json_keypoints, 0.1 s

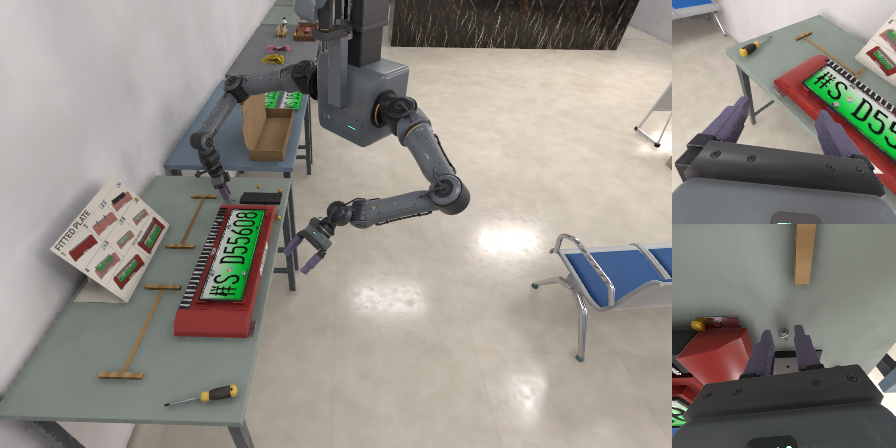R 393 -439 33, -14 11 -98, -59 -81 0, 30. L 515 237 196, 84 -9 -53, -10 -99 1, 94. Base. Camera 1020 943 1100, -53 -54 -66, -72 69 1
{"right": {"points": [410.0, -452.3, 151.4, 407.7, -419.1, 33.4, 378.1, -459.8, 33.2]}, "left": {"points": [413.9, 248.0, 259.8, 509.3, 180.7, 196.5, 520.8, 294.1, 195.8]}, "base": [0.0, 0.0, 0.000]}

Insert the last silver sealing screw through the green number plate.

{"right": {"points": [410.4, -451.3, 151.4, 408.3, -418.6, 33.2, 378.6, -459.3, 33.2]}, "left": {"points": [414.0, 248.1, 259.9, 509.5, 180.8, 196.6, 520.9, 294.2, 195.9]}}
